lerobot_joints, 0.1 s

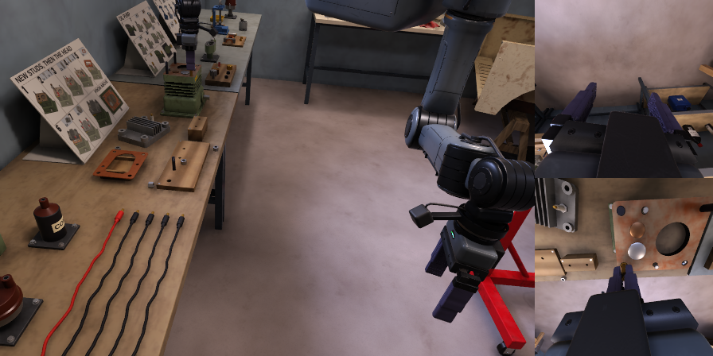R joints 58 120 -116 103 -34 5 112, 41 -659 198, 0 0 -100, -66 -76 0, 8. L joints -3 -2 31 113 19 -105 69, 361 441 193, 13 -4 -99, 87 48 9, 94. Torso joints 627. Base. Camera 881 488 673, -63 -54 -57, -69 72 8
{"right_j1.pos": 58.2, "right_j2.pos": 120.2, "right_j3.pos": -116.3, "right_j4.pos": 103.0, "right_j5.pos": -34.2, "right_j6.pos": 4.7, "right_j7.pos": 112.1, "right_grip.pos": 9, "left_j1.pos": -2.7, "left_j2.pos": -2.4, "left_j3.pos": 30.8, "left_j4.pos": 113.1, "left_j5.pos": 18.9, "left_j6.pos": -105.3, "left_j7.pos": 69.5, "left_grip.pos": 100, "t1.pos": 627.0, "forward.pos": 0.0, "left.pos": 0.0, "turn_left.pos": 0.0}

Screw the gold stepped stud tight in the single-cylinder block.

{"right_j1.pos": 61.7, "right_j2.pos": 121.1, "right_j3.pos": -117.3, "right_j4.pos": 102.7, "right_j5.pos": -36.6, "right_j6.pos": 4.0, "right_j7.pos": 123.6, "right_grip.pos": 0, "left_j1.pos": -2.6, "left_j2.pos": -2.3, "left_j3.pos": 30.8, "left_j4.pos": 113.1, "left_j5.pos": 18.9, "left_j6.pos": -105.3, "left_j7.pos": 69.5, "left_grip.pos": 100, "t1.pos": 627.0, "forward.pos": -0.1, "left.pos": -0.1, "turn_left.pos": 0.0}
